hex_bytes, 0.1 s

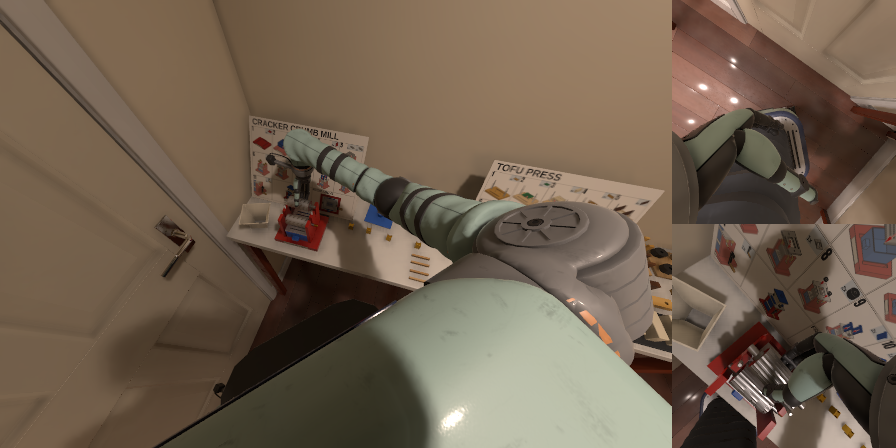R -117 575 453, -17 77 -62, 19 64 74, 29, tips 15 18 105, 17 60 105, 3 59 105. L -260 944 -20, 34 51 79, 25 -86 44, 81, tips 13 10 103, 18 -89 104, 3 -90 105. Base. Head -29 57. Camera 1562, 0 84 54, 100 0 0

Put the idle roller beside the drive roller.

7F381180E80E8067B0D44800800800800800800800800800800800800800800800000800800800800800800800800800800800800800800
